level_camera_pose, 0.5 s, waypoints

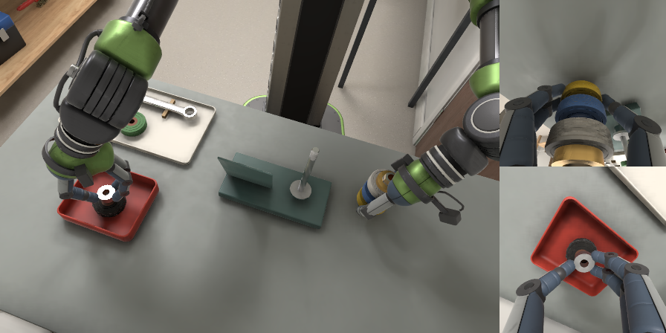R -224 545 278, 0 100 0, 92 0 39, 21, tips 0 -19 145, 12 21 147, -12 17 146. L 261 558 284, -16 97 20, -77 0 -64, 49, tips 0 33 145, 12 -33 146, -12 -33 146. Base. Camera 596, 5 85 53, 100 -5 0
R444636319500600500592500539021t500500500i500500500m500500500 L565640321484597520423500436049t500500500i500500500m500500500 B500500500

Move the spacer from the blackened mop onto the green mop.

R445631344500600500595500530005t500507498i500491497m500496499 L565639321484597520423500436034t500478494i500517496m500518496
